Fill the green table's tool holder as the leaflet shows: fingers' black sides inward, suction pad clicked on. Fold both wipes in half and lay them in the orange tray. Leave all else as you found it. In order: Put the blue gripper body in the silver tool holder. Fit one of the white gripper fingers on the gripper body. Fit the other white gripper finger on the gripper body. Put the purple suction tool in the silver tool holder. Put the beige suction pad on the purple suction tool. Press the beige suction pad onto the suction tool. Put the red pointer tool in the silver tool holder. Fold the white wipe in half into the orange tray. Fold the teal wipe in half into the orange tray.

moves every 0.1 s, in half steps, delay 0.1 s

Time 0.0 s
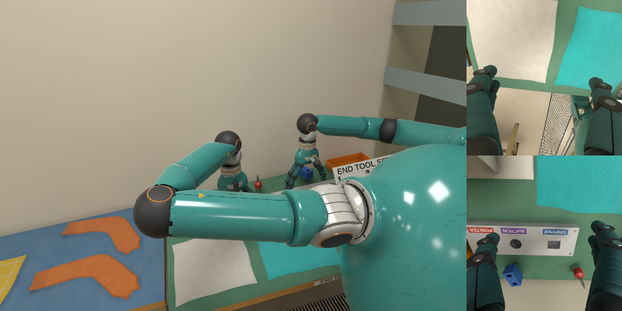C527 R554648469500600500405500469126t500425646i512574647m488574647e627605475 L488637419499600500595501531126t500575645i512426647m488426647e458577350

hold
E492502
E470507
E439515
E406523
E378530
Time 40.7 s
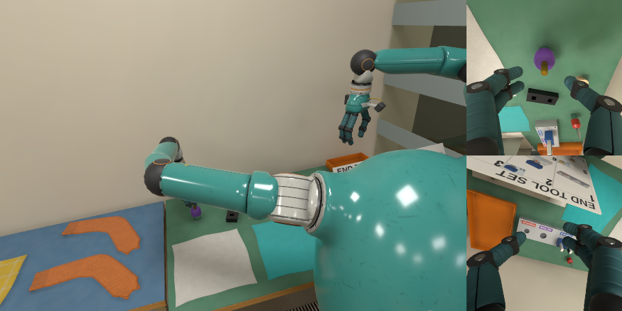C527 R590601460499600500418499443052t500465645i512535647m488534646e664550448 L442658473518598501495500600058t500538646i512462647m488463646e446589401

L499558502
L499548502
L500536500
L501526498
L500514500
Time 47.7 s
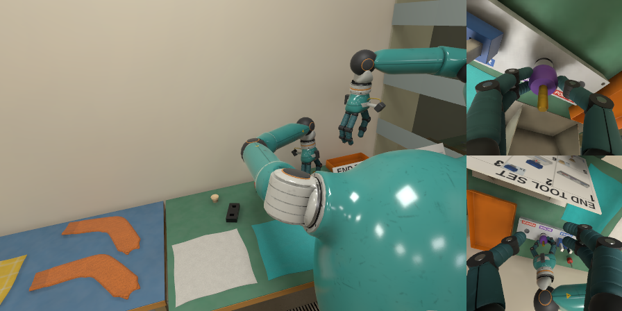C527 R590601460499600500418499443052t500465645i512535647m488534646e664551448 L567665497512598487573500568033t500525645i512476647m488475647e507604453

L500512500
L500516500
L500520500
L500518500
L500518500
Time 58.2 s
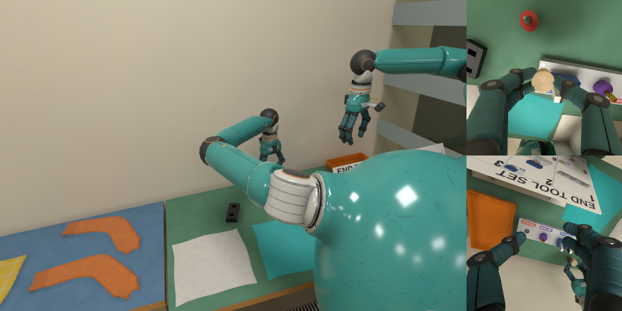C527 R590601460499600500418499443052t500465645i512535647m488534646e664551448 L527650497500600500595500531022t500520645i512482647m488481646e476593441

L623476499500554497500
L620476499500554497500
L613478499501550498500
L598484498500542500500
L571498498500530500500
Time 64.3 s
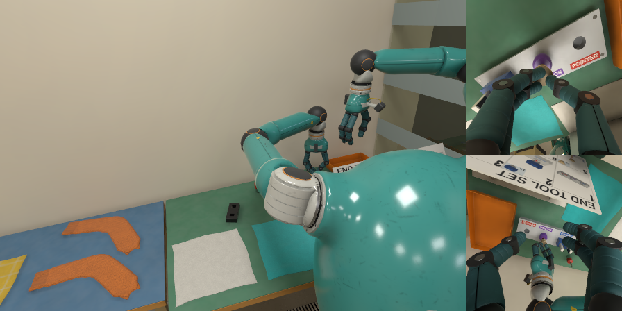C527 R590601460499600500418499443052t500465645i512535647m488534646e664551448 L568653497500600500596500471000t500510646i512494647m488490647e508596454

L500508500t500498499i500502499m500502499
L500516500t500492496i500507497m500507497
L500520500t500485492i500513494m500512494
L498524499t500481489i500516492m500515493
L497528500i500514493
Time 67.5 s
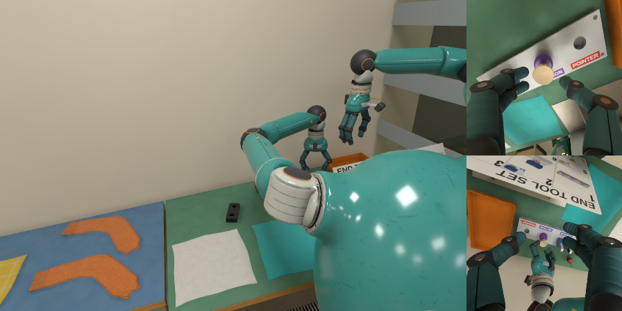C527 R590601460499600500418499443052t500465645i512535647m488534646e664551448 L568652497500600500596500471043t500530645i512470647m488470647e507595454

L499526502
L500532500
L500532500
L500526500
L500516500
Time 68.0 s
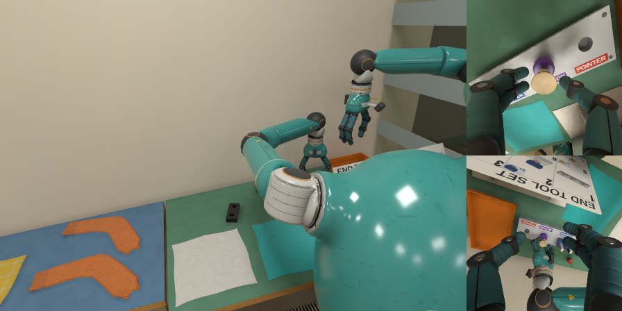C527 R590601460499600500418499443052t500465645i512535647m488534646e664551448 L568659497500600500596500471043t500530645i512470647m488470647e507599454

L500508500
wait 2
Lt500497501i500504500m500504500
Lt500496501i500505500m500505500
Lt500496500i500505500m500505500
Lt500494500i500505500m500505500
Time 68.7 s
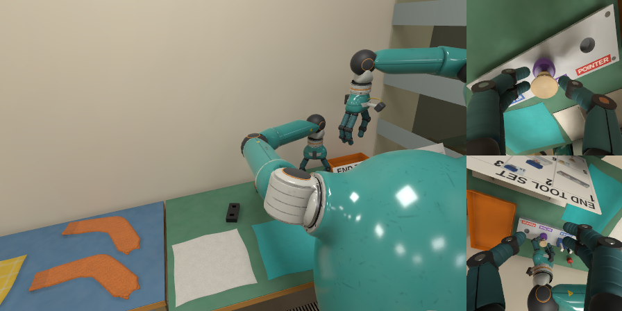C527 R590601460499600500418499443052t500465645i512535647m488534646e664551448 L568661497500600500596500471038t500528646i512473647m488473647e508600453

Lt500494500i500505500m500505500
Lt500495500i500505500m500505500
Lt500495500i500505500m500505500
Lt500495500i500505500m500505500
Lt500495500i500505500m500505500
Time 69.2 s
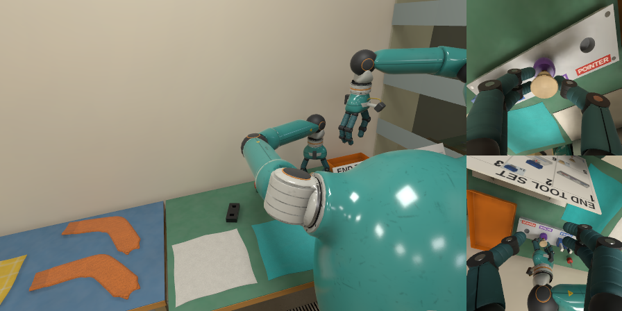C527 R590601460499600500418499443052t500465645i512535647m488534646e664551448 L568661497500600500596500471023t500521646i512480647m488480647e508600453

Lt500500499i500505500m500505500
Lt500501500i500505500m500502500
Li500505500m500500499
Li500506500m500499500
Lt500495498i500502499m500504499
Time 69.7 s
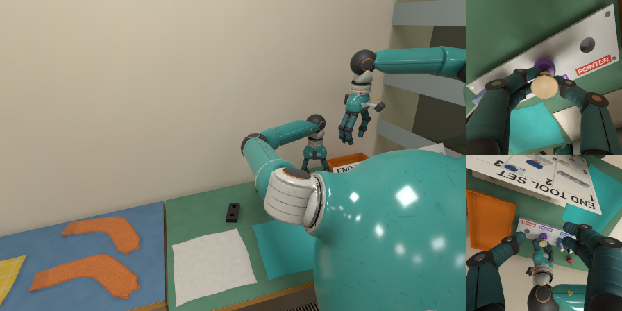C527 R590601460499600500418499443052t500465645i512535647m488534646e664551448 L568661497500600500596500471018t500520646i512487647m488484647e508600453

Lt500492497i500503498m500506499
hold
Lt500492498i500505498
L500498500m500506498
L500494500
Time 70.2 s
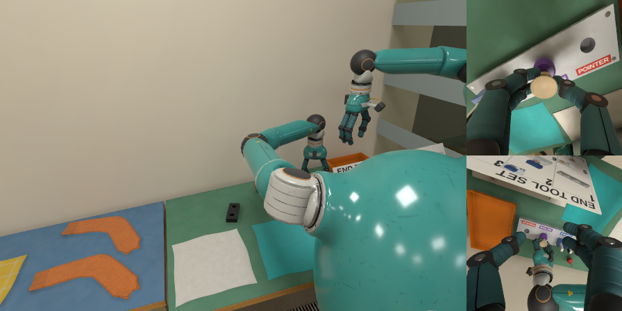C527 R590601460499600500418499443052t500465645i512535647m488534646e664551448 L568661497500600500596500471015t500518645i512487647m488485647e508600453

L500492500i500506498
L500492500
L500494500
hold
hold
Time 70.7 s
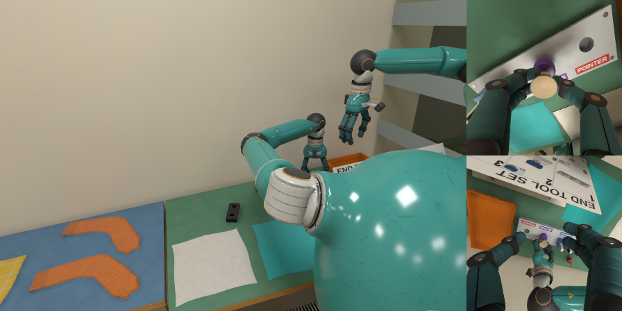C527 R590601460499600500418499443052t500465645i512535647m488534646e664551448 L568660497500600500596500471015t500518646i512487647m488485647e507599454

hold
L500502500t500492496i500507497m500508497
L500506500t500491496
L501508498t500490496i500508497m500509497
L501508498
hold
L500502500
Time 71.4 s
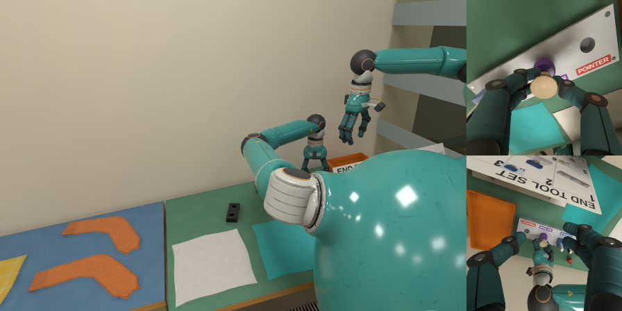C527 R590601460499600500418499443052t500465645i512535647m488534646e664551448 L568661497500600500596500471014t500518645i512487646m488485646e508600453

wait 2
L500502500t500495499i500504499m500504499
Lt500499500i500500501m500501500
Lt500501500i500498500m500498500
Lt500502500i500497500m500497500
Lt500504500i500496500m500496500
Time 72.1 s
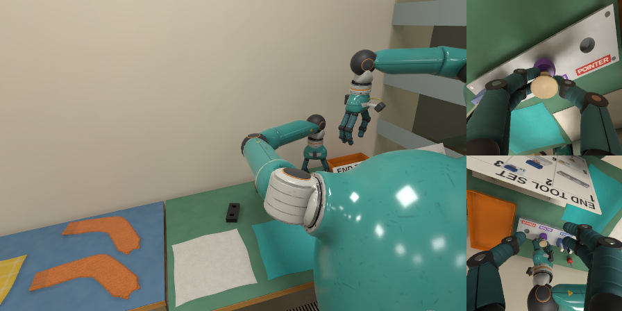C527 R590601460499600500418499443052t500465645i512535647m488534646e664551448 L568661497500600500596500471017t500520646i512486647m488484647e508600453

Lt500508500i500489500m500491500
Lt500516500i500482500m500484500
Lt500511500
hold
hold
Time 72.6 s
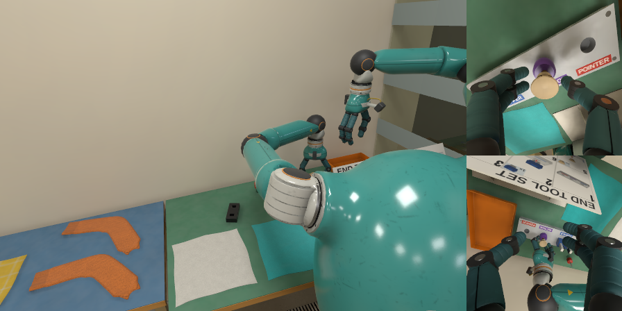C527 R590601460499600500418499443052t500465645i512535647m488534646e664551448 L568661497500600500596500471048t500534646i512469647m488469647e508600453

hold
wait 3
L500488500
L500468500
L493450502500494500500
L482440504499480502500
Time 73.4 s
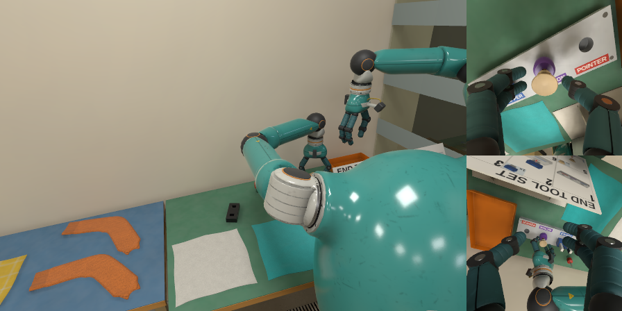C527 R590601460499600500418499443052t500465645i512535647m488534646e664551448 L568658497500600500596500471050t500534646i512467647m488467647e507598454

L460450510497458500500
L438474516494434501500
L422494522492418501500
L418500524491414498500
L416498522492412497500
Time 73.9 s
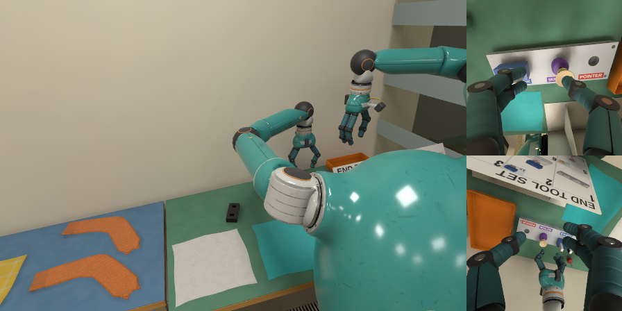C527 R590601460499600500418499443052t500465645i512535647m488534646e664551448 L555649500501600496598500517050t500534646i512467647m488467647e500593452

L417498521492412497500
L416498522495412496500
L417500521495414496500
L417500521495414494500
L417498521495412494500
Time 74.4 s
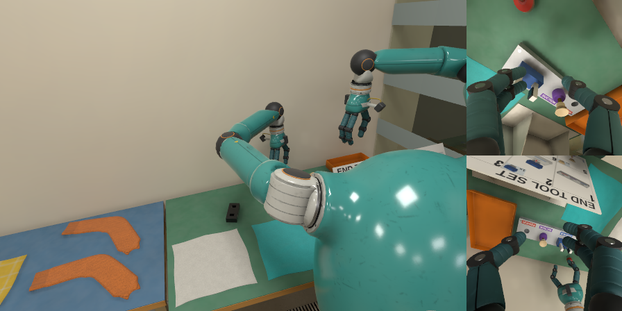C527 R590601460499600500418499443052t500465645i512535647m488534646e664551448 L533648506509599495555500584050t500534646i512467647m488467647e487594447

L420498520498414493500
L425498517499420494500
L436506515501434496500
L453514513500450497500
L472524507498470499500
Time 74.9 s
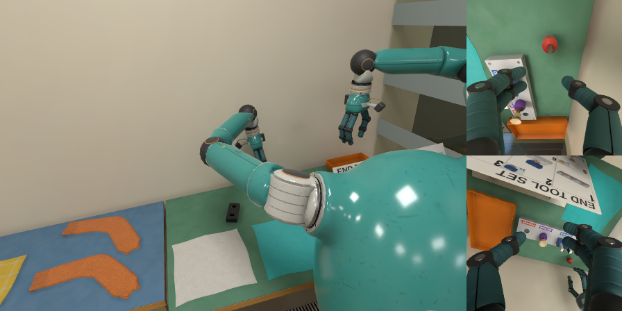C527 R590601460499600500418499443052t500465645i512535647m488534646e664551448 L512648511516599503483500598050t500534646i512467647m488467647e475594440

L490530503500488500500
L497526500
L500514500
hold
hold
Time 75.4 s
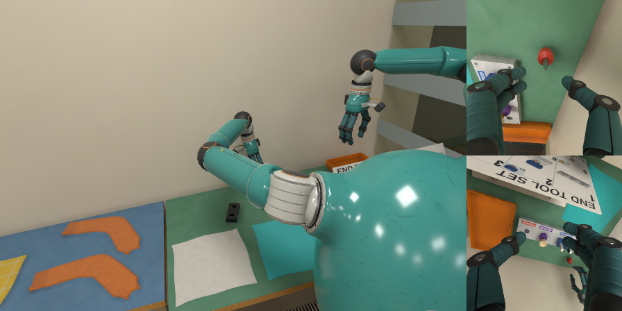C527 R590601460499600500418499443052t500465645i512535647m488534646e664551448 L509654512516599505469500595050t500534646i512467647m488467647e474597439

hold
L500512500
L499526502
L498540503
L498548503
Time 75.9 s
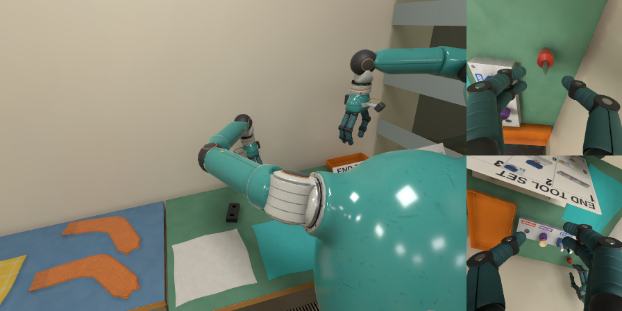C527 R590601460499600500418499443052t500465645i512535647m488534646e664551448 L509658512516599505470500595050t500534646i512467647m488467647e474598439

L499554502
L499552502
L500542500
L500534500
L498526499
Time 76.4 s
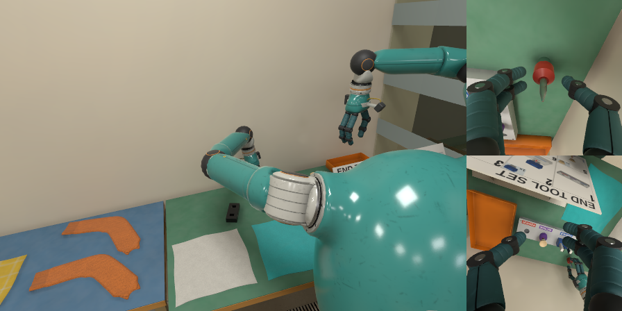C527 R590601460499600500418499443052t500465645i512535647m488534646e664551448 L508670512516599505470500595050t500534646i512467647m488467647e476604439

L500518500
L500510500
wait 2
L500500500
Lt500495500i500505500m500504500
Lm500505500
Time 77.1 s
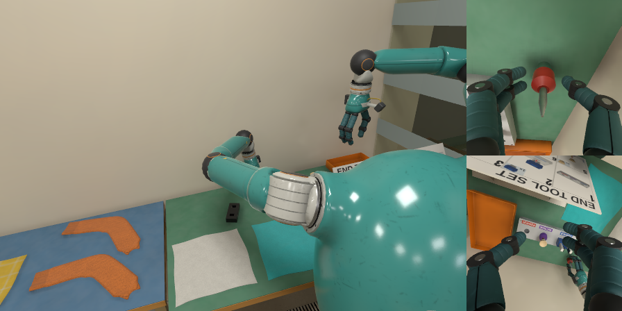C527 R590601460499600500418499443052t500465645i512535647m488534646e664551448 L508674512516599505470500595050t500534646i512467647m488467647e476606439

Lt500495500i500505500m500505500
Lt500494500i500506500m500505500
Lt500494500i500506500m500505500
Lt500494500i500506500m500505500
Lt500494500i500506500m500505500
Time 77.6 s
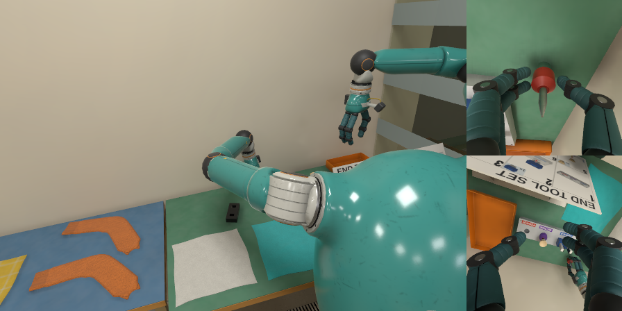C527 R590601460499600500418499443052t500465645i512535647m488534646e664551448 L508674512516599505470500595037t500527646i512473647m488473647e476606439

Lt500494500i500506500m500505500
Lt500500499i500506500m500505500
Lt500494498i500504499m500504499
Lt500486495i500509497m500509497
Lt500477491i500514494m500514495
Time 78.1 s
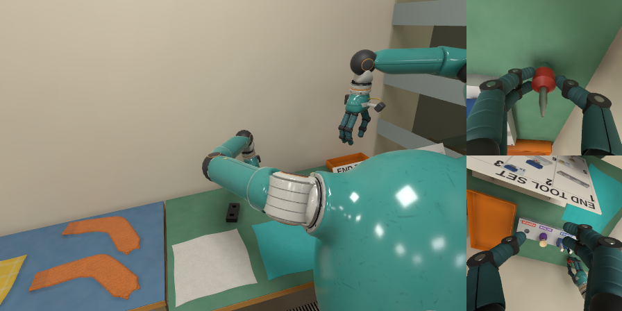C527 R590601460499600500418499443052t500465645i512535647m488534646e664551448 L508674512516599505470500595028t500524646i512480647m488478647e476606439

L500498500t500477490i500516493m500516494
L500484500t500477491i500517494m500517494
L500466500t500478491i500517494
L503444502
L510428503500498500500
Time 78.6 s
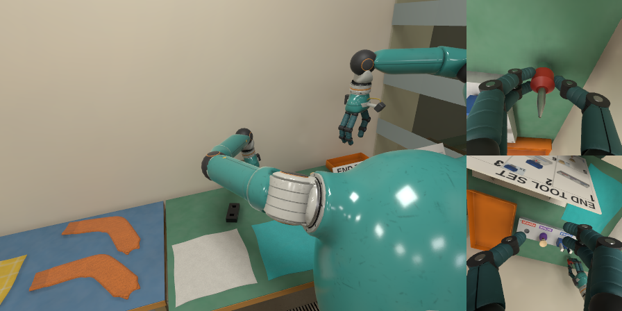C527 R590601460499600500418499443052t500465645i512535647m488534646e664551448 L508672512516599505470500595024t500521645i512480647m488478647e475605439

L537420507
L565422513500496500500
L595446520500494500500
L611474522500492500500
L621494518498492499500
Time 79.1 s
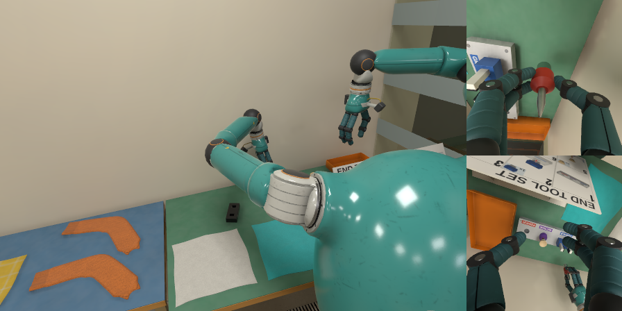C527 R590601460499600500418499443052t500465645i512535647m488534646e664551448 L521652515516598506467500594024t500521645i512480647m488478647e481596444

L622496510500494500500
L622498500500494500500
L620498489500492500500
L619500474500492500500
L613500462500492500500
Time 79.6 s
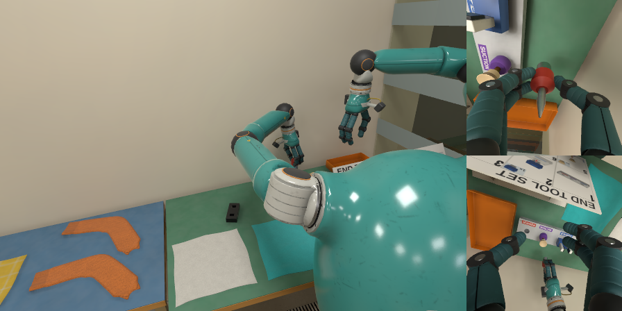C527 R590601460499600500418499443052t500465645i512535647m488534646e664551448 L554651517516598507460500592024t500521645i512480647m488478647e502596453

L610500452500492500500
L607502447500492500500
L591516451500494500500
L571530461500496500500
L542540477
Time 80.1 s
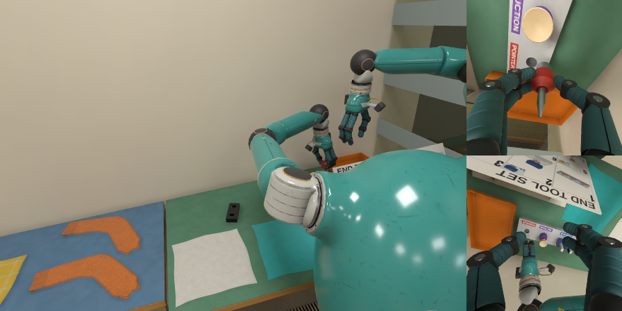C527 R590601460499600500418499443052t500465645i512535647m488534646e664551448 L581652506515598508454500589024t500521645i512480647m488478647e515597455

L520542490
L504538498
L501528498
L500514500
L500504500500498500500
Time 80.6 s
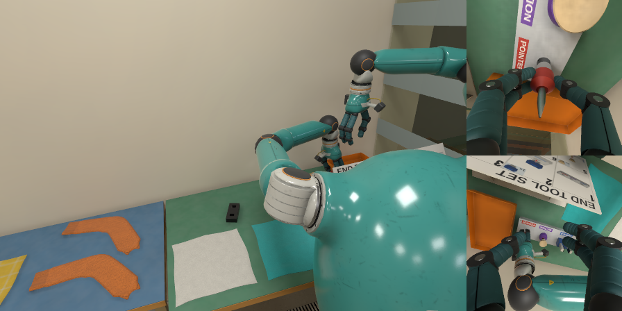C527 R590601460499600500418499443052t500465645i512535647m488534646e664551448 L589663502515598508453500588024t500521645i512480647m488478647e519602455

hold
hold
L499502502497500498500
L499506502495500496500
L497508500
